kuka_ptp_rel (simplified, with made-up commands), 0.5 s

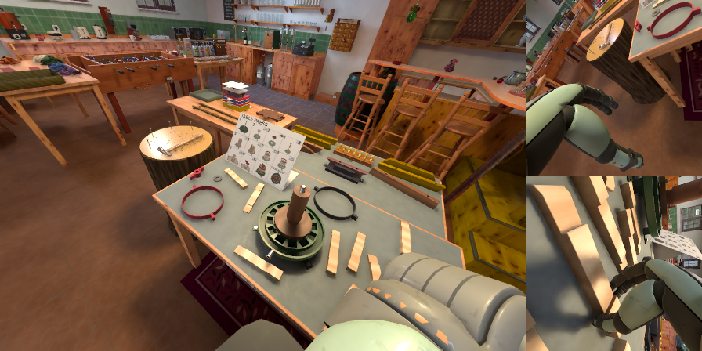R joints -37 9 68 95 111 -86 -89, 1 -599 15, 19 -45 -87, 92 38 1, 34, tips 13 16 105, 19 65 105, 5 61 106. L joints 87 90 -90 109 103 -41 20, 501 323 221, 0 0 -100, -87 49 0, 66, tips 13 0 104, 20 -78 106, 5 -79 105. Torso joints 249. Base. Head -36 36. Camera 112 -39 625, 58 -48 -65, -58 -81 7

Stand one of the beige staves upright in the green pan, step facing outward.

R: PTP_REL {A1 0.01, A2 0.03, A3 0.01, A4 -0.07, A5 0.03, A6 -0.02, A7 -0.02}
R: GRIP(28.3)
R: SET_thumb({thumb_x 0.2, thumb_y 0.1, thumb_z -0.3})
R: SET_index({index_x -0.1, index_y -4.2, index_z 0.3})
R: SET_middle({middle_x 0.0, middle_y -3.0, middle_z 0.3})
L: PTP_REL {A1 0.03, A2 0.02, A3 0.00, A4 0.06, A5 -0.06, A6 -0.03, A7 0.10}
L: GRIP(66.4)
